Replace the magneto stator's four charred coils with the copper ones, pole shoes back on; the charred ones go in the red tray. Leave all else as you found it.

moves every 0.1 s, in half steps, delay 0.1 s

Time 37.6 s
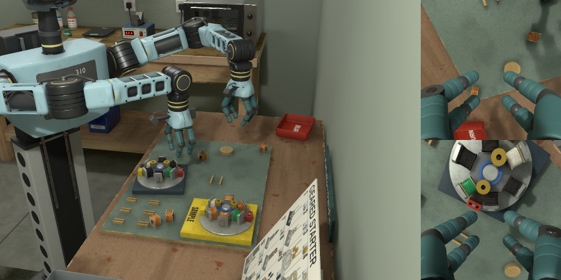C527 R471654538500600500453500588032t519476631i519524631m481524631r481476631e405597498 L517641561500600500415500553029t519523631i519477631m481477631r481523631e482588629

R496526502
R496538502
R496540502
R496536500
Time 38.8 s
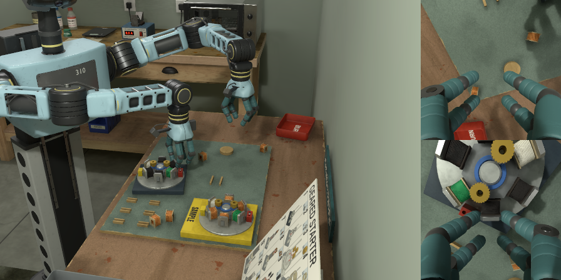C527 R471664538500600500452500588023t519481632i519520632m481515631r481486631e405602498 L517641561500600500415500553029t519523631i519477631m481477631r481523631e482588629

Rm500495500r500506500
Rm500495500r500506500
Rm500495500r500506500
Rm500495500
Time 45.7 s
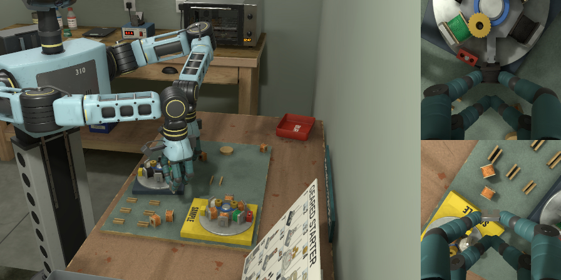C527 R473651487500600500452500588018t519483630i519517630m481505630r481496631e396597481 L476665541500600500453500588016t519516629i519483631m481495630r481505630e486589614

L500480502
L508458505500498500500
L523432519500492500500
L540420533498480500500
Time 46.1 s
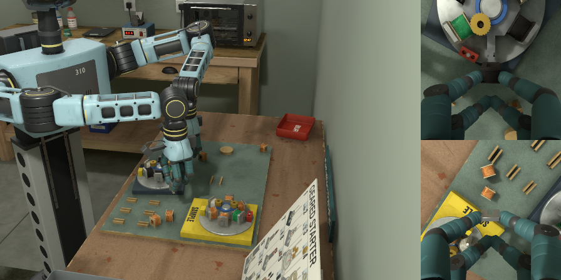C527 R473651486500600500452500588018t519483630i519517630m481505630r481496631e396597481 L477661541500600500452500588016t519516629i519483631m481495630r481505630e486589615

L566436560496458500500t500472485i500545466
L586464583494438502500e478514592
L601488598494426502500
L605498601492420503500
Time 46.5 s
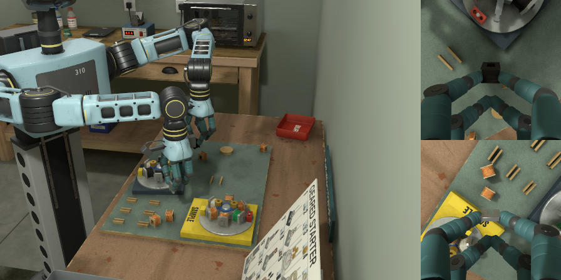C527 R473651487500600500452500588018t519483630i519517630m481505630r481496631e396597481 L489651551499600497432501573016t519516629i519483631m481495630r481505630e484589627

L605500601494418500500
L603500602494418498500
L601500600494418496500
L601500598494418496500
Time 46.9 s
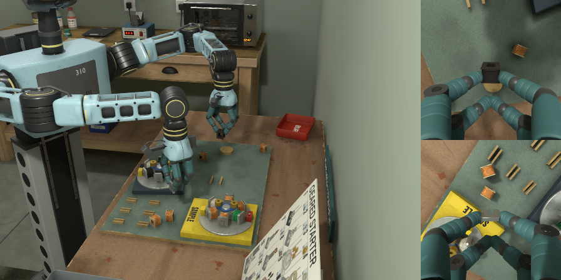C527 R473651487500600500452500588018t519483630i519517630m481505630r481496631e396597481 L509651570501600492404503529016t519516629i519483631m481495630r481505630e477597645

L600500596494418494500
L602500594494418494500
L602500594496418494500
L602500592495416492500
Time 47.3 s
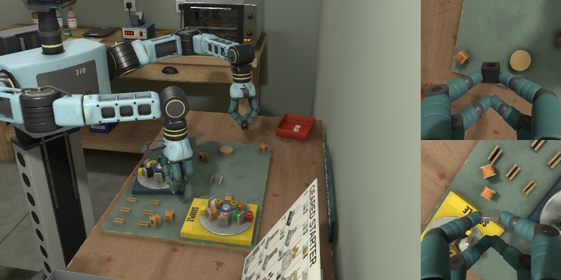C527 R473651487500600500452500588018t519483630i519517630m481505630r481496631e396597481 L525651584507599489401505487016t519516629i519483631m481495630r481505630e474601649

L602500590495416492500
L602500586497416490500
L604500583497418490500
L606500583499418490500e520476467
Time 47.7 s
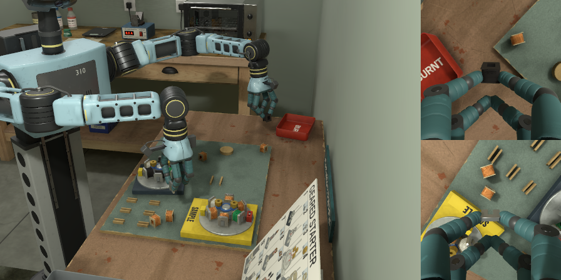C527 R473651487500600500452500588018t519483630i519517630m481505630r481496631e396597481 L543651599514599491419507442016t519516629i519483631m481495630r481505630e473602650

L606504581499422490500
L603510579501428488500
L593530570501446490500
L578550561501464492500
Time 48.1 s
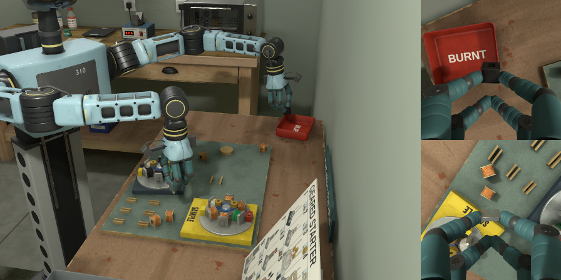C527 R473651487500600500452500588018t519483630i519517630m481505630r481496631e396597481 L561653612521598498452509413016t519516629i519483631m481495630r481505630e477598644

L557554544502482494500
L538546532
L519528517
hold
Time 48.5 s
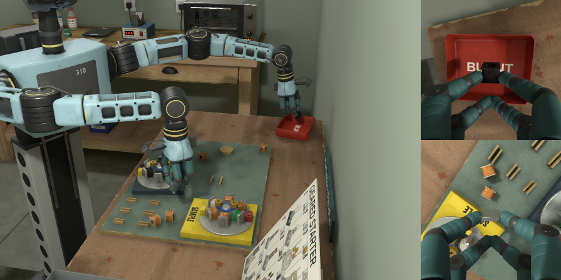C527 R473651487500600500452500588018t519483630i519517630m481505630r481496631e396597480 L571662620523597501462510408016t519516629i519483631m481495630r481505630e483599634

hold
hold
hold
L496514498
L494532498
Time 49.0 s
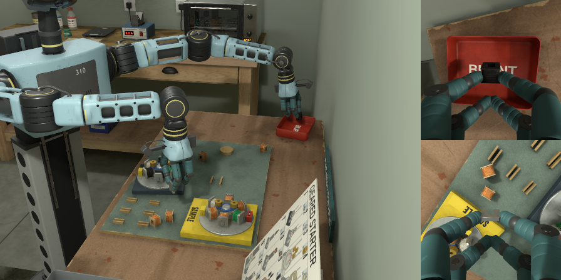C527 R473651487500600500452500588018t519483630i519517630m481505630r481496631e396597480 L572663620523597501462510408016t519516629i519483631m481495630r481505630e483600632

L494548498
L494552500t500473486i500545465
L496542500
L496530500500500500500
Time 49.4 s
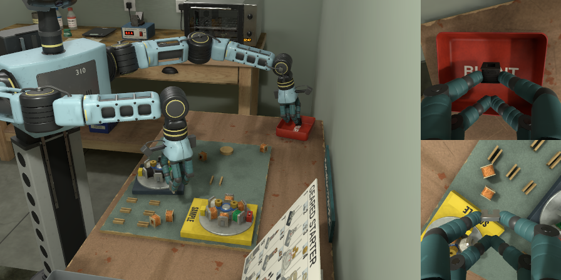C527 R473651487500600500452500588018t519483630i519517630m481505630r481496631e396597480 L572670620523597502462511408016t519516629i519483631m481495630r481505630e484602632

L496514500
hold
L494500498
hold
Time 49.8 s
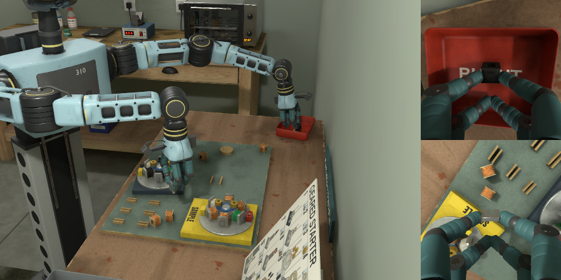C527 R473651487500600500452500588018t519483630i519517630m481505630r481496631e396597480 L572674620523597502462511408016t519516629i519484631m481495630r481505630e484604630

hold
Lt500479490i500537476m500531476r500469476
Lt500493498i500514495m500512494r500488494
Lt500501500i500499500m500499500r500501500
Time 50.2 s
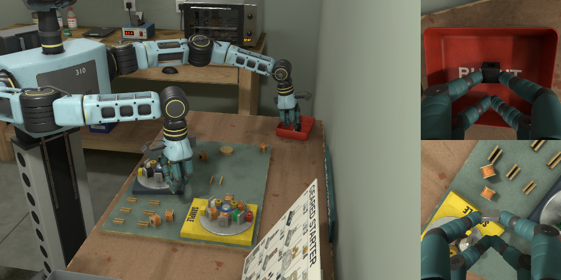C527 R473651487500600500452500588018t519483630i519517630m481505630r481496631e396597481 L572674620523597502462510408017t519516630i519483631m481495630r481505630e484604631

Lt500503500i500497500m500497500r500503500
Lt500505500i500495500m500495500r500505500
Lt500509500i500493499m500485500r500515500
Lt500508501i500494500
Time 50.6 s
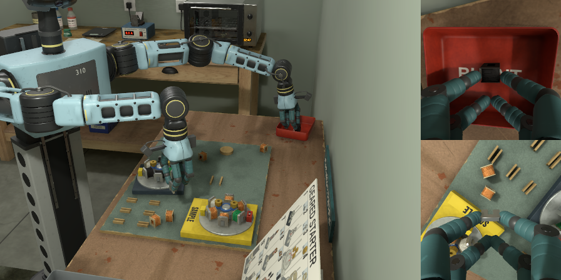C527 R473651487500600500452500588018t519483630i519517630m481505630r481496631e396597481 L572674620523597502462510408024t519520630i519479631m481491630r481509630e484604631

Lt500502501i500499500m500488501r500512501
L496492500t500498501
L496476500
L494456500
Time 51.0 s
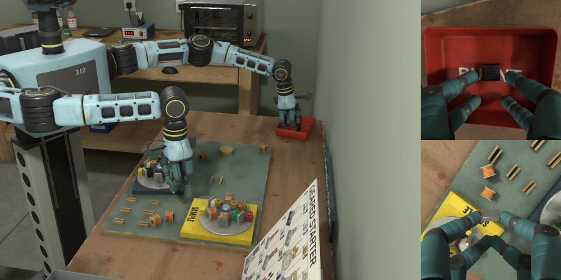C527 R473651487500600500452500588018t519483630i519517630m481505630r481496631e396597480 L572674620523597502462510408031t519524631i519476631m481478631r481522631e484604631

L490430497500504500500m500499500r500501500
L477414491500512502500t500501500i500499500m500498500r500502500
L446430471500534504500
L413460454501558508500r500502500
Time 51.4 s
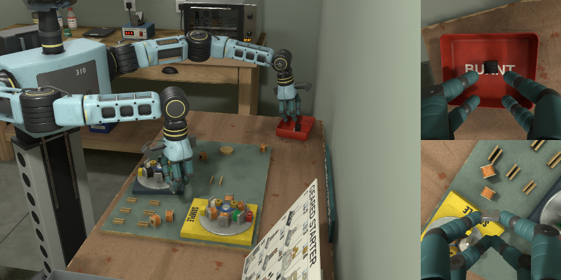C527 R473651487500600500452500588018t519483630i519517630m481505630r481496631e396597480 L570663619523597501459510410030t519523631i519477631m481477631r481523631e483601634

L390486439503574510500t500501500i500499500m500499500
L381496432503582512500
L381496428505584512500
L381498426505584512500
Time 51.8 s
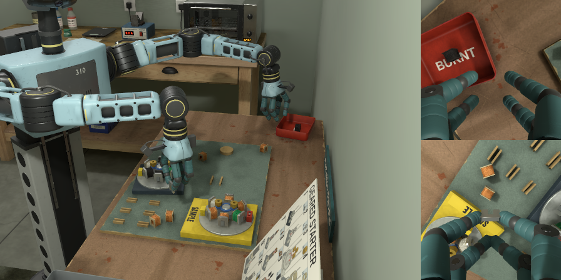C527 R473651487500600500452500588018t519483630i519517630m481505630r481496631e396597481 L550660608516598493421509439032t519525631i519476631m481476631r481525631e474602649

L383498425505584510500
L383500425505584510500
L383498423507584510500
L382498419509584509500
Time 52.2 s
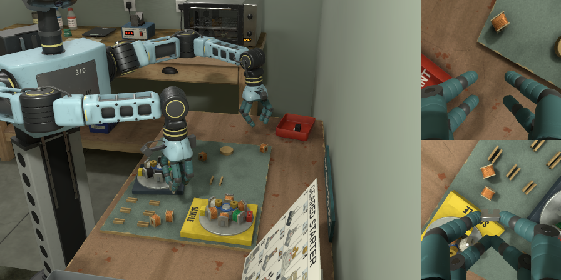C527 R473651487500600500452500588018t519483630i519517630m481505630r481496631e396597481 L534660597509599491403507478032t519525631i519476631m481476631r481525631e471604652

L382498417509584507500
L382500416511584507500
L382500414510584505500
L384500413510582503500e529476458
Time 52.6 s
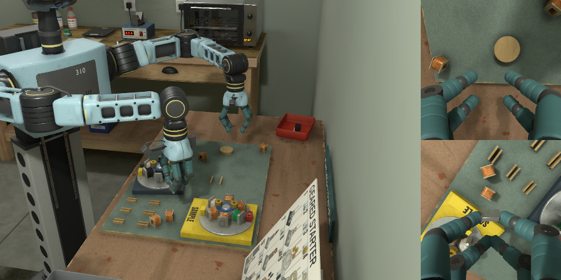C527 R473651487500600500452500588018t519483630i519517630m481505630r481496631e396597481 L512659581502600496405504532032t519525631i519476631m481476631r481525631e473603650

L388504419508576503500e531472454
L399508426506566504500
L420516445504546502500
L443524462502526502500
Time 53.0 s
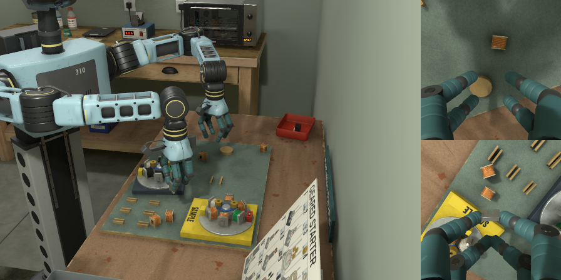C527 R473651486500600500452500588018t519483630i519517630m481505630r481496631e396597481 L497660570501600500423501564032t519525631i519476631m481476631r481525631e477600645

L467522480
hold
hold
hold
